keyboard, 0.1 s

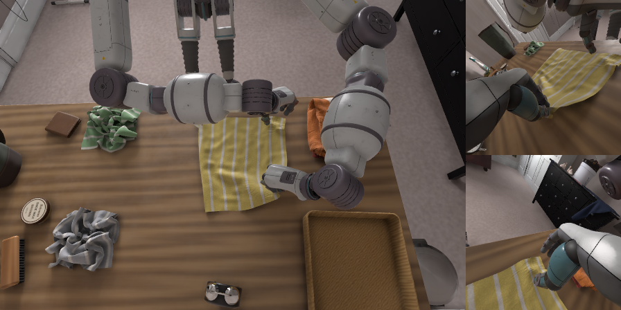R 108 786 507, -1 100 0, 79 1 61, 58, tips 21 19 153, 30 97 155, 6 96 154. L 92 777 239, -4 100 3, 93 5 -37, 0, tips 21 -48 154, 30 -63 154, 11 -63 156. Base. Camera 1641, -5 91 41, 100 6 0

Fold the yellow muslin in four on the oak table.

R> f1 w1 e2 z2 L> f1
